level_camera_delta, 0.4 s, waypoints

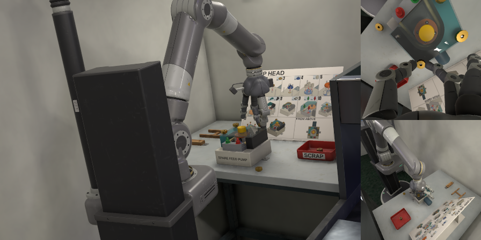R 227 467 1684, 0 100 0, -20 0 98, 19, tips 0 -22 175, 30 115 165, 0 20 177, -30 112 166. Camera 597, -4 24 97, 99 16 0

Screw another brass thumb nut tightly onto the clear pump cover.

R498501507500502500486t500505498i500503498m500491497r500503498
